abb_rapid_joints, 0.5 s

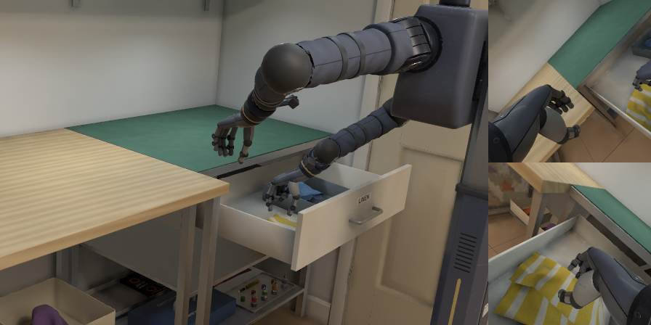R joints 40 17 -92 88 3 -57 82, 435 52 698, -2 11 -99, 96 27 2, 28, tips 15 17 124, 16 76 125, 6 43 74, -10 40 66, -22 39 59. L joints 57 78 -87 128 27 -43 61, 451 275 899, 10 -3 -99, -96 25 -11, 36, tips 15 -21 124, 21 -72 126, 4 -72 126, -12 -73 122, -28 -75 109. Torso joints 732. Base. Camera -491 1508 1336, 57 -77 -28, -78 -61 9
T_ROB_R: MoveAbsJ [40.2,16.7,-92.4,88.3,3.5,-56.8,82.2], vmax, fine, tool0;
T_ROB_R: g_MoveTo 27.5;
T_ROB_R: Set_thumb [15.3,17.1,123.9];
T_ROB_R: Set_index [15.5,76.0,125.3];
T_ROB_R: Set_middle [6.2,43.2,74.4];
T_ROB_R: Set_ring [-9.8,40.2,66.3];
T_ROB_R: Set_little [-21.6,39.3,59.1];
T_ROB_L: MoveAbsJ [57.2,78.0,-86.6,127.7,27.2,-43.1,61.3], vmax, fine, tool0;
T_ROB_L: g_MoveTo 35.8;
T_ROB_L: Set_thumb [15.3,-21.3,124.2];
T_ROB_L: Set_index [21.1,-72.0,125.6];
T_ROB_L: Set_middle [3.5,-72.2,125.5];
T_ROB_L: Set_ring [-12.3,-72.8,121.8];
T_ROB_L: Set_little [-27.7,-74.7,109.4];
Set_torso [732.3];
Set_base [0.0,0.0,0.0];

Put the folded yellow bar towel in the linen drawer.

T_ROB_R: MoveAbsJ [46.3,29.5,-96.1,90.2,8.5,-43.5,72.1], vmax, fine, tool0;
T_ROB_R: Set_thumb [15.3,17.0,123.9];
T_ROB_R: Set_index [15.5,76.1,125.3];
T_ROB_R: Set_middle [6.1,43.2,74.5];
T_ROB_R: Set_ring [-9.9,40.3,66.4];
T_ROB_R: Set_little [-21.4,39.3,59.1];
T_ROB_L: MoveAbsJ [57.2,77.9,-86.6,127.7,27.2,-43.1,61.3], vmax, fine, tool0;
T_ROB_L: g_MoveTo 35.9;
T_ROB_L: Set_thumb [15.3,-21.4,124.2];
T_ROB_L: Set_index [21.2,-71.9,125.6];
T_ROB_L: Set_middle [3.5,-72.3,125.6];
T_ROB_L: Set_ring [-12.9,-72.3,122.2];
T_ROB_L: Set_little [-27.3,-74.0,109.2];
